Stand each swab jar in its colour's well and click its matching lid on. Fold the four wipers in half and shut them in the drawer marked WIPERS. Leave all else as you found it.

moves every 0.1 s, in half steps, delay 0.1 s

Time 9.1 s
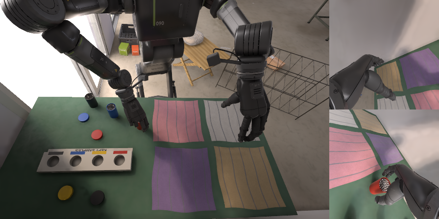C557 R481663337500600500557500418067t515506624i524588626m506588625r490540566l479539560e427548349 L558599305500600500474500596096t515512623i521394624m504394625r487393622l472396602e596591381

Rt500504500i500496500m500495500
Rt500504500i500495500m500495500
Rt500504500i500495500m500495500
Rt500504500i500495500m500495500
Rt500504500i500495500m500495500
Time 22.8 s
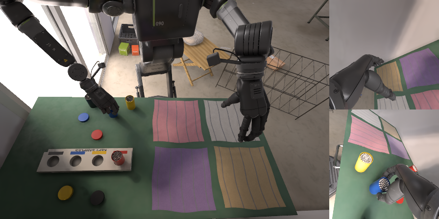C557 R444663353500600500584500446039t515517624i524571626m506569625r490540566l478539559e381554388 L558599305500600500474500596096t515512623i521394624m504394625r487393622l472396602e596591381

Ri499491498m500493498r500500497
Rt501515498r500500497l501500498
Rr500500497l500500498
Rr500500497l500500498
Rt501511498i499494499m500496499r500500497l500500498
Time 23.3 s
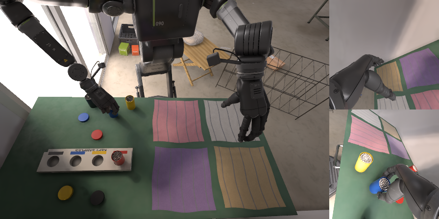C557 R444663353500600500584500446037t515518624i524572625m506569625r490540561l479539555e381554388 L558599305500600500474500596096t515512623i521394624m504394625r487393622l472396602e596591381

R502492503l500501498
R502482503r500501498l500501498
R501468502
R502454499
R499438496500502500500r499501499l500501499
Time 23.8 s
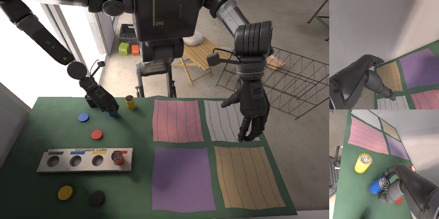C557 R444660353500600500584500445038t515518624i524572625m506569625r490541558l479541552e381551388 L558599305500600500474500596096t515512623i521394624m504394625r487393622l472396602e596591381

R494430485500506500500
R484444460500514500500
R472464437500522500500r500501499
R465484420500528500500
R461492415500530500500
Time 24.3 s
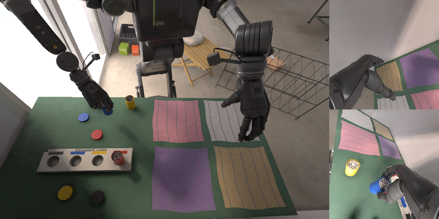C557 R441647346500600500579500439038t515518624i524572625m506569625r490542557l478542551e385538390 L558599305500600500474500596096t515512623i521394624m504394625r487393622l472396602e596591381

R463498413500530500500
R464496415498530501500
R464496415498532501500
R462496416498530501500t501512498i499493499m500495498
R462496416498530501500
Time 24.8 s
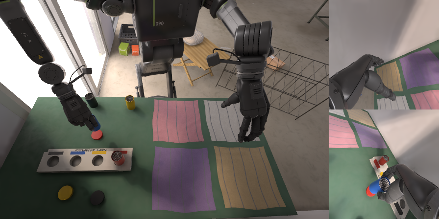C557 R431647324500600500560500420038t515518624i524572625m506569625r490542556l478542551e390538383 L558599305500600500474500596096t515512623i521394624m504394625r487393622l472396602e596591381

R462496416498530501500t501513498m500494498
R462496416498530501500t501514497i499492498
R464498418500530500500t501515497i499491498m500493498
R466500421500528500500
R471506432498524501500
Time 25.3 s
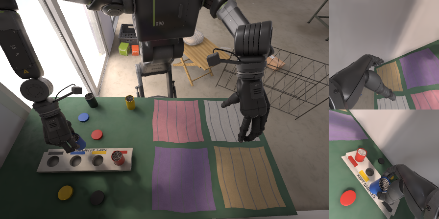C557 R422647302500600501538501407037t515518624i524572625m506569625r490542556l478542551e398539372 L558599305500600500474500596096t515512623i521394624m504394625r487393622l472396602e596591381

R480520458498516501500
R489532481
R496532498
R500520503t501511499i500494499m500496499r500501499
R502506503
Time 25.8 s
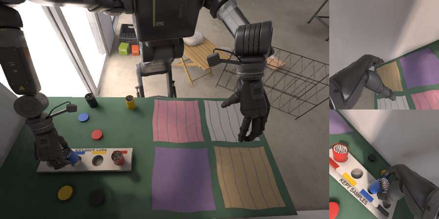C557 R417653292500600501526501404037t515518624i524572625m506569625r490542556l478542551e402545365 L558599305500600500474500596096t515512623i521394624m504394625r487393622l472396602e596591381

hold
Ri499494499
hold
hold
R500498503
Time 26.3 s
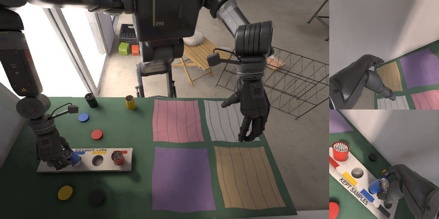C557 R417654292500600500526500404038t515518625i524572625m506569625r490543556l478542551e401546365 L558599305500600500474500596096t515512623i521394624m504394625r487393622l472396602e596591381

R501500502
R501502502
R503504500
R503506500
R503508500
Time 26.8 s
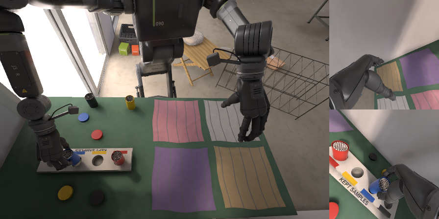C557 R417655292500600500526500404038t515518625i524572625m506569625r490543556l478542551e401547364 L558599305500600500474500596096t515512623i521394624m504394625r487393622l472396602e596591381

R502510503
R501512504
R500514503
R500514503
R501512502
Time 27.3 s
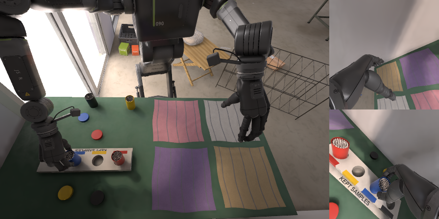C557 R417659292500600500526501404038t515518625i524572625m506569625r490543556l478542551e400550364 L558599305500600500474500596096t515512623i521394624m504394625r487393622l472396602e596591381

R502510503
R501508502
R501504502
R502502503
R502500503
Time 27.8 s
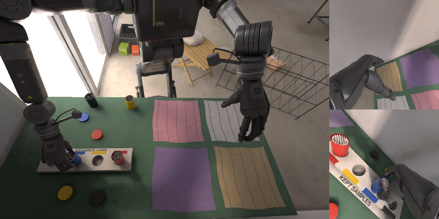C557 R417662292500600500526500404038t515518625i524572625m506569625r490543556l478542551e399553364 L558599305500600500474500596096t515512623i521394624m504394625r487393622l472396602e596591381

hold
Rt502513498i499493499m500495499
Rt502514497m500494498
Rt502516497i499492498m500493498
Rt502515497
Rt501508499i499496499m500497499
Rt500500501i500500501m500501500
Rt500499500i500501500
Rt500499500i500502500m500502500
Rt500498500i500502500m500502500
Rt500498500i500503500m500503500
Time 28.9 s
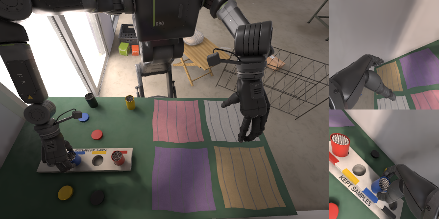C557 R417662292500600500526500404041t515516625i524574626m506571625r490543556l478542551e399554364 L558599305500600500474500596096t515512623i521394624m504394625r487393622l472396602e596591381

Rt500493500i500508500m500510500r500498504l500499503
Rt500488500i500513500m500515500
Ri499512500m500514500r500498507l501498506
Rt500495500
Rr500500504l500500503
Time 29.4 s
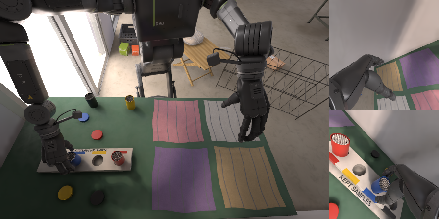C557 R417662292500600500526500404068t515505625i524588626m506588625r490541562l478540556e399554364 L558599305500600500474500596096t515512623i521394624m504394625r487393622l472396602e596591381

Rr500500502l500500502
Rr500500502
hold
Rr500500501l501500501
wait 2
R501490502
R501482502
R501466502
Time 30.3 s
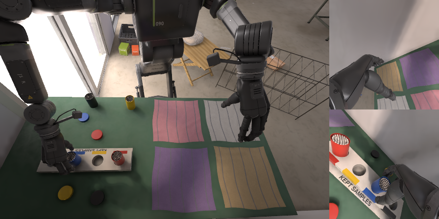C557 R417662292500600500526500404070t514504625i523589626m506589625r490541566l479539559e399554364 L558599305500600500474500596096t515512623i521394624m504394625r487393622l472396602e596591381

R501452504
R501432509
R501426519500498500500
R501436543500490500500
R498460573500484500500
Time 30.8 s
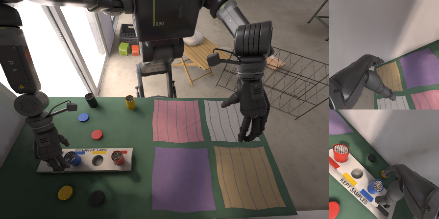C557 R417649293500600500527500404070t515504625i523589626m506589625r490541566l479539559e401542366 L558599305500600500474500596096t515512623i521394624m504394625r487393622l472396602e596591381

R497482593500480500500
R498494597500478500500
R500498596500478500500
R501498595501478502500
R501498598503478500500
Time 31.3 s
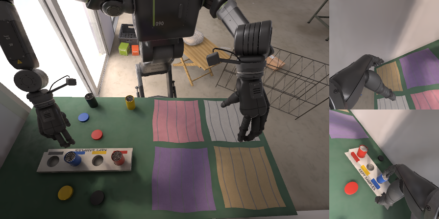C557 R417644314500600499542499409070t515504625i523589626m506589625r490541566l479539559e390537383 L557599305500600500474500596096t515512623i521394624m504394625r487393622l472396602e596591381

R499498599503478500500
R498496597500478500500
R498498597500478500500
R498498597500478500500e480496568
R498498597503478500500e484492568
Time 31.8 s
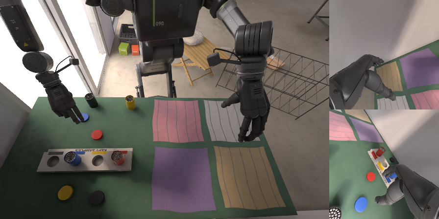C557 R417644337500600499558499419070t515504625i523589626m506589625r490541566l479539559e383535400 L558599305500600500474500596096t515512623i521394624m504394625r487393622l472396602e596591381

R498496597503478500500e490490566
R498500597503478500500
R499512592501478502500
R500528583500482500500
R500552554500488500500
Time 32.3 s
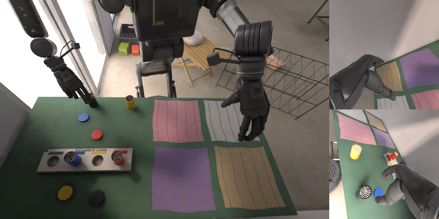C557 R416645361500600499573500432070t515504625i523589626m506589625r490541566l479539559e380534417 L558599305500600500474500596096t515512623i521394624m504394625r487393622l472396602e596591381

R500568527
R500568507503498500500
R501556502
R503538500
R503522500
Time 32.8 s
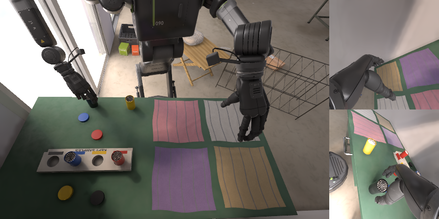C557 R416660368500600500577500436070t515504625i523589626m506589625r490541566l479539559e374547418 L557599305500600500474500596096t515512623i521394624m504394625r487393622l472396602e596591381

R501508502
hold
hold
hold
Rt500503500i500497500m500495500
hold
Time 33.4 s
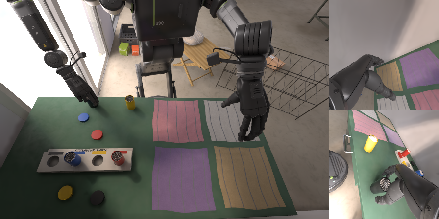C557 R416663368500600500577500436070t515504625i523589626m506589625r490541566l479539559e374550417 L558599305500600500474500596096t515512623i521394624m504394625r487393622l472396602e596591381

Ri500497500m500495500
Rt500503500i500497500m500495500
Ri500496500m500495500
Rt500503500m500495500
Rt500503500i500496500m500495500
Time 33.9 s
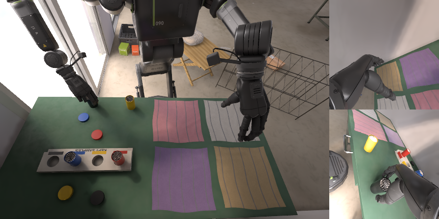C557 R416663368500600500577500436058t515509625i523583626m506580625r490541566l479539559e374550417 L558599305500600500474500596096t515512623i521394624m504394625r487393622l472396602e596591381

Ri500496500m500495500
Rt500503500i500496500m500495500
Rt500504500i500495500m500495500
Rt500504500i500495500m500495500
Rt500504500i500494500m500495500
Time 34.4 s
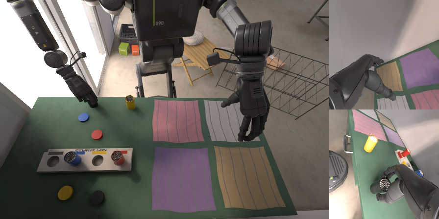C557 R416663368500600500577500436046t515514625i523577626m506573625r490541566l479539559e374550417 L558599305500600500474500596096t515512623i521394624m504394625r487393622l472396602e596591381

Rt500505500i500494500m500495500
Rt500500499i500494500m500499500
Ri500494500
Rt500502499i500498499m500498499
Rt501510500i500498499m500496499l500500499
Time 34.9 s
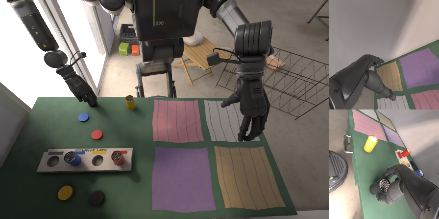C557 R416663368500600500577500436041t515514624i524569626m506570626r490541566l479539559e374550417 L558599305500600500474500596096t515512623i521394624m504394625r487393622l472396602e596591381

Rt501515499i500496499m500494498r500500497l500500497
Rt501513499
Ri499494499m500493498r500500497l501500497
Rr500500497l501501498
Rt501512498l501501498
Rt501513498i499494499r500500497l500500498
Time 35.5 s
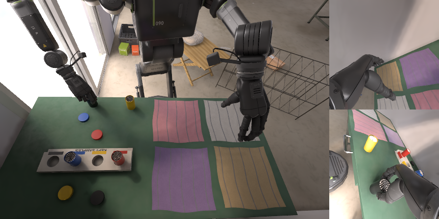C557 R416663368500600500577500436038t515516625i524569626m506569625r490540561l479540555e374550417 L558599305500600500474500596096t515512623i521394624m504394625r487393622l472396602e596591381

Rl500500498
R503490500i499493498r500501497l500500498
R503482500t501514498m500493498l500501498
R501466502
R500450500r499501498l500501499
R499434488500502500500t501515498m500492498
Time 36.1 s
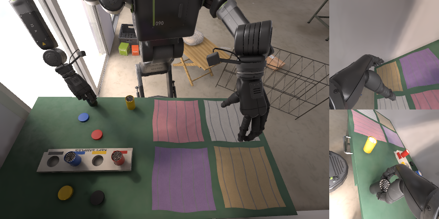C557 R416660368500600500577500436038t515516625i524569625m506569625r490541557l479541552e374547417 L557599305500600500474500596096t515512623i521394624m504394625r487393622l472396602e596591381

R494428475500508500500
R488446449500514500500r500501499
R481470425500520500500t501516497m499492497
R478490410500522500500
R477496406500524500500i499493498
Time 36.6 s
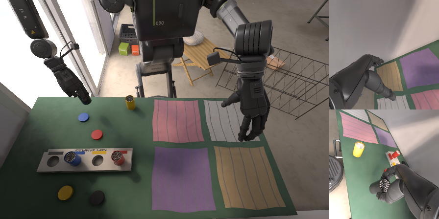C557 R413647359500600500571500430038t515516625i524569625m506569626r490542556l478541551e379535415 L558599306500600500474500596096t515512623i521394624m504394625r487393622l472396602e596591381

R477498409498524501500
R478496410498524501500
R478496410498524501500
R478496410498524501500
R478496410497524500500
